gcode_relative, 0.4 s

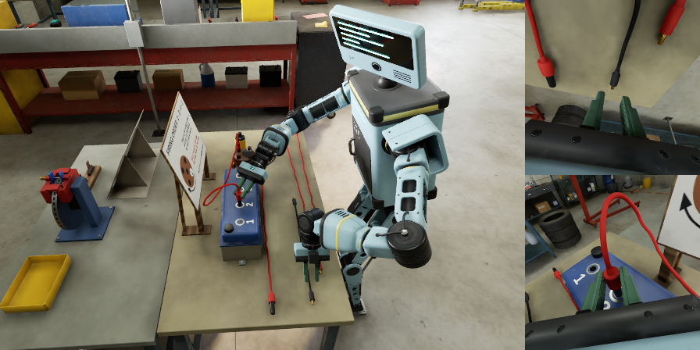R 580 155 208, 53 74 -42, 82 -57 1, 22. L 343 456 87, 0 42 -91, -100 1 1, 25. Base. Camera 524 1100 1083, -3 -77 -64, -100 5 -1

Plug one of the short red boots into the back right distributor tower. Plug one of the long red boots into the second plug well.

T1 G91 G1 X0.0 Y0.0 Z-3.8 A0.0 B0.0 C0.0 S1.3
